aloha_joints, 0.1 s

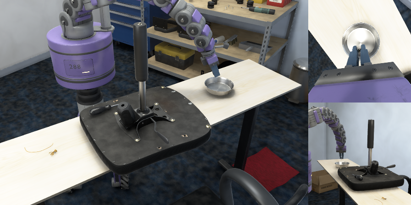R joints -47 24 -17 13 27 12 148, 248 698 106, -3 40 -92, 100 7 0, 12. Torso joints 103. Base. Camera 1531 295 826, -82 6 -57, 7 100 -1
[-0.818, 0.413, -0.299, 0.218, 0.476, 0.205, 2.588, 0.13, 0.103, 0.000, 0.000, 0.000]

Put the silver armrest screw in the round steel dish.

[-0.862, 0.452, -0.262, 0.189, 0.351, 0.203, 2.661, 0.11, 0.103, 0.000, 0.000, 0.000]
